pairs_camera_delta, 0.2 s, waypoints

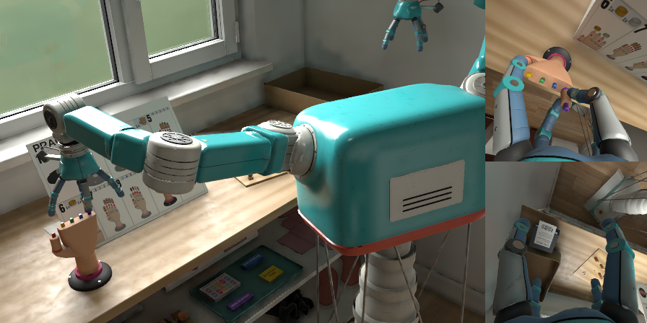R 497 -365 1660, 7 89 46, -93 22 -28, 126, tips 0 -73 123, 72 0 123, 0 72 123, -72 0 123. L -344 91 1199, 6 88 47, -43 -40 81, 10, tips 0 11 122, 75 0 122, 0 -12 122, -76 0 122. Base. Camera 797, -7 -89 -46

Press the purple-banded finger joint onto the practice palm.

L: position x=+0 y=+3 z=+1 grip=-10 thumb thumb_x=+0 thumb_y=-15 thumb_z=-9 index index_x=+0 index_y=+0 index_z=+0 middle middle_x=+0 middle_y=+20 middle_z=-12 ring ring_x=-1 ring_y=+0 ring_z=+0 | base forward=+0 left=+0 turn_left=+0.0
